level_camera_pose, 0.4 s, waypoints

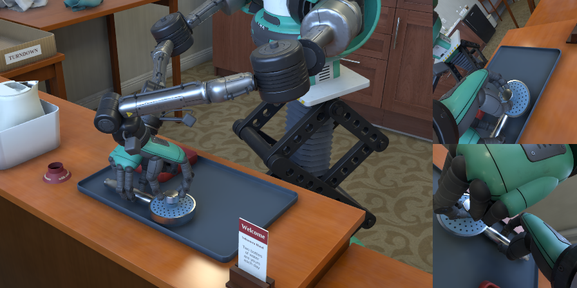R -183 655 1003, -2 100 -1, -54 -2 -84, 19, tips 15 29 124, 21 64 125, 10 63 124, -11 42 56, -22 42 51. L -101 617 945, 1 100 -1, -94 0 -35, 28, tips 16 -26 124, 24 -70 125, 6 -67 125, -10 -43 56, -22 -42 51. Base. Camera 680, 0 47 88, 100 1 0
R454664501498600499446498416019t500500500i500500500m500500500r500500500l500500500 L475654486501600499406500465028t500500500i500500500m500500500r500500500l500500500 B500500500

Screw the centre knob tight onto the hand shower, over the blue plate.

R454667501498600500446499416004t507546474i499475490m495478489 L475655485500600500471500404041t500508500i500496500m500493500r500502506l501502505
